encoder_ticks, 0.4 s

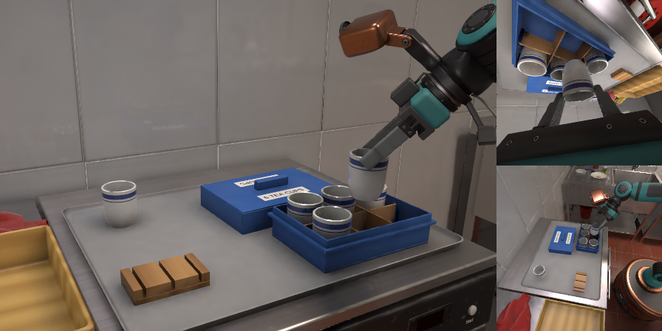R joints -5 -6 107 40 61 -74, 660 176 1008, 30 59 -75, -90 44 -1, 56. Camera -2 487 1211, 94 -18 -30, -18 -98 2
1994,1982,3262,2508,2742,1209,56

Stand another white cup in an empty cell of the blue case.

1997,1978,3275,2509,2739,1202,51
